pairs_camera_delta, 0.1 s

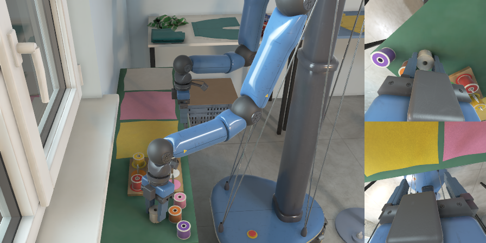R 3 -33 1619, 0 83 55, -7 -55 83, 94. L -82 283 1203, -9 89 46, -75 -36 56, 40. Base. Camera 1682, 0 -83 -55

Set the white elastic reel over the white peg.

R: position x=+0 y=+0 z=+0 | L: position x=+1 y=-21 z=-12 rotation rx=-0.1 ry=+0.0 rz=+0.0 grip=-3 | base forward=+0 left=+0 turn_left=+0.0
